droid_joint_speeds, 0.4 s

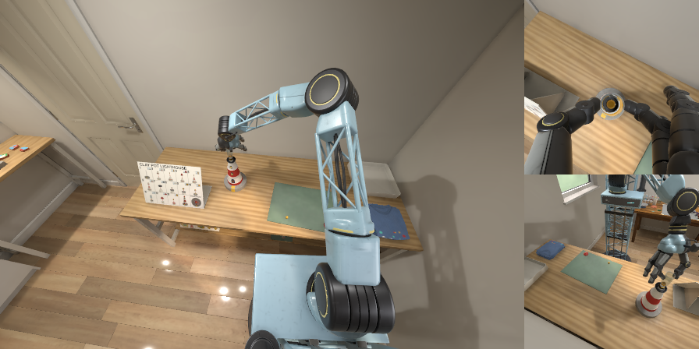R joints 0 55 50 94 96 -40 -19, 795 433 363, 46 18 -87, 36 -93 0, 35, tips 0 -30 175, 30 95 176, 0 28 177, -30 95 176. Torso joints 740. Camera 16 206 1085, 63 2 -78, 3 -100 0

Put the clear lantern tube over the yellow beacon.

[-0.05, 0.09, -0.10, 0.00, -0.16, 0.07, 0.15, 0.87, 0.000, 0.000, 0.000, 0.000, 0.000, 0.000, 0.000, 0.000, 0.000, 0.000, 0.000, 0.000, 0.000]
